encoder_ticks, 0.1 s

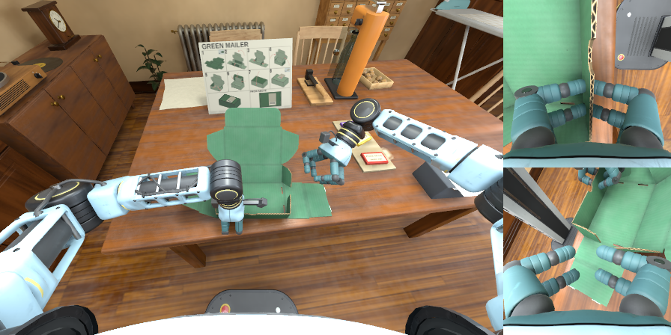R joints 75 51 -84 82 127 -91 9, 432 -175 113, -46 57 -69, 88 42 -24, 24, tips 19 -21 110, 19 19 110, -19 18 110, -19 -18 110. L joints 58 31 -81 119 59 -95 83, 353 51 23, 5 0 -100, -100 1 -6, 0, tips 19 6 107, 19 -7 107, -19 -7 106, -19 6 106. Torso joints 625. Base. Head 0 52. Camera 127 -1 558, 62 0 -79, 0 -100 0
2900,2628,1095,2983,3497,1015,2151,24,19,-21,110,19,19,110,-19,18,110,-19,-18,110,2713,2399,1126,3399,2724,965,2997,0,19,6,107,19,-7,107,-19,-7,106,-19,6,106,625,0,0,2048,2049,2636

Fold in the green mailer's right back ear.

2913,2604,1095,3016,3430,1022,2087,35,19,-27,111,19,27,111,-19,27,111,-19,-27,111,2708,2398,1121,3391,2723,971,2991,0,19,-6,97,19,11,91,-19,10,92,-19,-11,90,624,0,0,2048,2049,2636
